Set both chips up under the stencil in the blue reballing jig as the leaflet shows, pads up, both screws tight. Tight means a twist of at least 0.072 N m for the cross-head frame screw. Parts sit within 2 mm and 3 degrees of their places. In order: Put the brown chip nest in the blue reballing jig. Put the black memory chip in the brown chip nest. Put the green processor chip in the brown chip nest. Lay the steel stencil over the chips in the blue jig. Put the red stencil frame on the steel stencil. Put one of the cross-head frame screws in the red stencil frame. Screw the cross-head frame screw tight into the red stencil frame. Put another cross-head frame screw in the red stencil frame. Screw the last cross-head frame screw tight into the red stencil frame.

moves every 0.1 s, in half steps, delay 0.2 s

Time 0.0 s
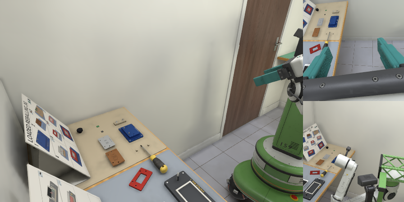C528 R593561403441556558571501571094e649609348

hold
R500496500
R500486500e500486500
R500472500e500474500
R500462500e500462500
R500454500e499454498
R501454502e499454498
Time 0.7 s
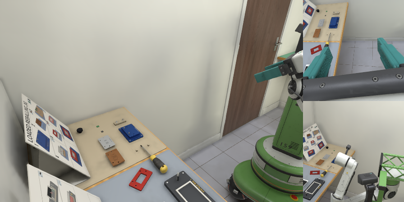C528 R593556403441556558571501571094e649603348

R501458502e500460500
R500460500e500462500
R500464500e500464500
R500466500e500466500
R500464500e500464500
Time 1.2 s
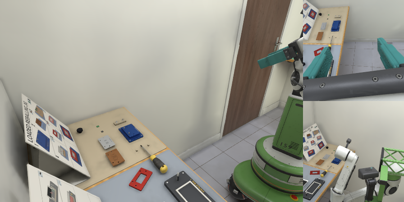C528 R593545403441556558571501571094e649592348

R500464500e500464500
R500466500e500466500
R501466502e500466500
R501466502e500468500
R502466499e502466501
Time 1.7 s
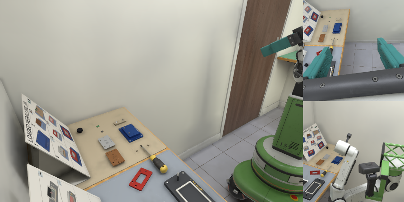C528 R593535403441556558571501571094e649583348

R500462500e500462500
R500464500e500464500
R500464500e498466501
R500468500e501468502
R501476502e501478502
